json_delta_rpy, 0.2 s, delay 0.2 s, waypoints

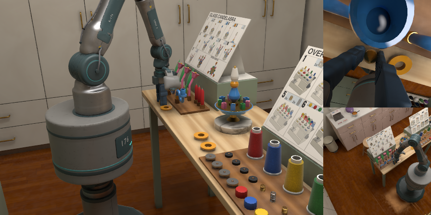R 222 311 774, -1 -1 -100, 62 -78 0, 29. Base. Camera 738 -1107 1330, -32 88 -36, 94 33 -5

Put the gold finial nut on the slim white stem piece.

{"arm": {"position": {"x": 0.9, "y": -1.1, "z": 17.8}, "rotation": {"roll": -0.3, "pitch": 0.4, "yaw": 0.4}, "grip": 0.23}, "base": {"forward": 0.3, "left": -0.2, "turn_left": 0.0}}
